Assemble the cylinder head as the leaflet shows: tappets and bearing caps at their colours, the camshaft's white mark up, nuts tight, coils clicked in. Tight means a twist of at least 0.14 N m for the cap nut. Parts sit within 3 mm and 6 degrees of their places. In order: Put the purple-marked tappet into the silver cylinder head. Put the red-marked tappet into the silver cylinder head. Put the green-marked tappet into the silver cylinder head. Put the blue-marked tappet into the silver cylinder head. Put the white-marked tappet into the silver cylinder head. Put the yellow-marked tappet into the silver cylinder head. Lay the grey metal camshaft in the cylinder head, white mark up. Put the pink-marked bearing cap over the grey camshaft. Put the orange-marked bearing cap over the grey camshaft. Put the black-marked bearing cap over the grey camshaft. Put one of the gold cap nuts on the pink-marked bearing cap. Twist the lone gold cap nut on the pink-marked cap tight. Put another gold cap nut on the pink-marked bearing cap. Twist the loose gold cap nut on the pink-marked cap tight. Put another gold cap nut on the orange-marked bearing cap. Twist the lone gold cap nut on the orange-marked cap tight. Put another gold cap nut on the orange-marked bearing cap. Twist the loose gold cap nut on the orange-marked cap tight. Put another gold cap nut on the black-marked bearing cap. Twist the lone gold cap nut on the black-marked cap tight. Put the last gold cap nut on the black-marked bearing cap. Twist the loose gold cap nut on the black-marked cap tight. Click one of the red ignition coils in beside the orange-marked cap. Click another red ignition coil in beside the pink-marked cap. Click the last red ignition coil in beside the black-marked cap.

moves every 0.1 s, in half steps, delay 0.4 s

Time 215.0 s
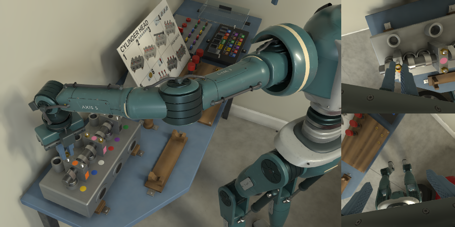C546 R609635520499600500588501547110e681592542 L442693389502600499576499565012e513620373

L500510500500544500500
L500508500500586500500
L500508500500608500500
L500508500500612500500
L500508500500612500500
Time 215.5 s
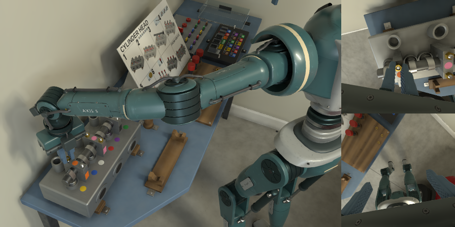C546 R609635520499600499588501547110e681592542 L442697389501600499577499564012e512621374

L502508501498610499500
L502508501498612499500
L502508501501612498500e501508498
L502508501501612498500e498512499
L502508501499612497500
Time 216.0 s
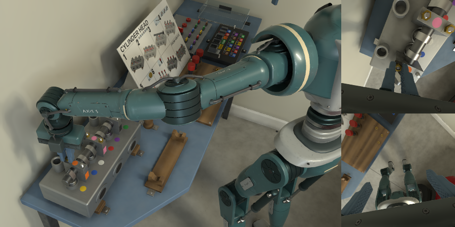C546 R609635520499600499588501547110e681592542 L442697389501600499596499473012e512621374

L502508501499612497500
L502508501501612498500
L502508501500612500500
L502508501498612499500
L502508501499610497500
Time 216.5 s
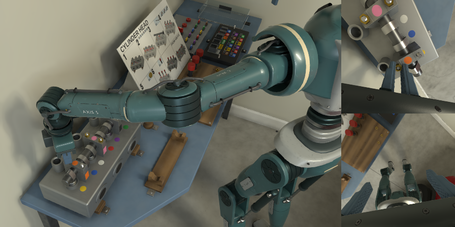C546 R609635520499600499588501547110e681592542 L442697389501600499529499404012e512622373

L503506499499610497500
L503506499500612500500
L503506499500612500500
L503506499498612499500
L501506498498612499500
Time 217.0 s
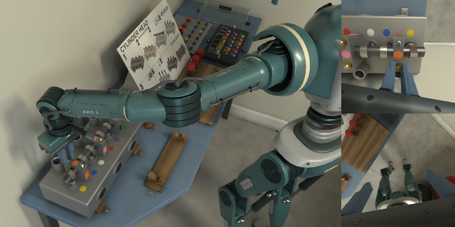C546 R609635520499600499588501547110e681592542 L442697389501600499435500424012e512622373

L501506498498612499500e498508499
L501506498498612499500
L501506498498610499500
L501506498498612499500
L501506498498612499500
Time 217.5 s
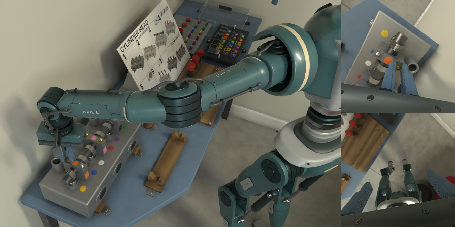C546 R609635520499600499588501547110e681592542 L442697389501600500401501516012e512622373

L501506498500604500500
L500506500501566498500
hold
L500506500498506499500
hold
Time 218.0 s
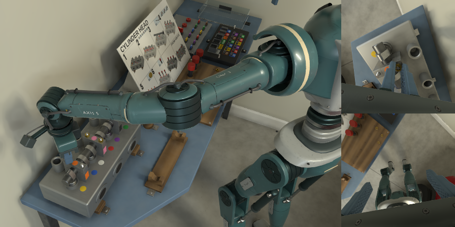C546 R609635520499600499588501547110e681592542 L442697389501600499460501592012e512623373

hold
L500506500500500500510
L500506500500500500509
hold
hold
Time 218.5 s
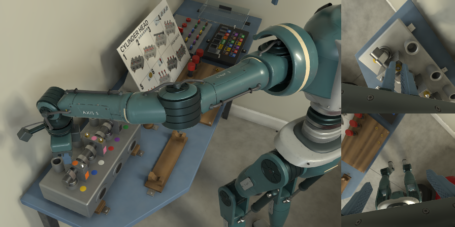C546 R609635520499600499588501547110e681592542 L442697389501600499479501598012e512623373

hold
L500498500
L500496500500492500500
L501498498500456500500
L501498498500416500500
L500500500500394500500e498504499
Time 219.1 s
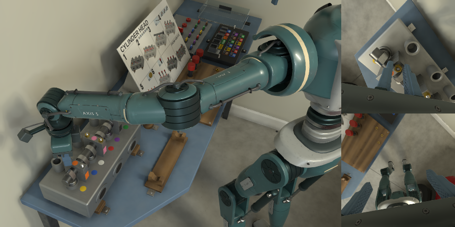C546 R609635520499600499588501547110e681592542 L442698389501600499479501598021e512623373

L500500500500390500500
L500500500500390500500
L500500500500390500500
L499500502500390500500
L500500500500390500500
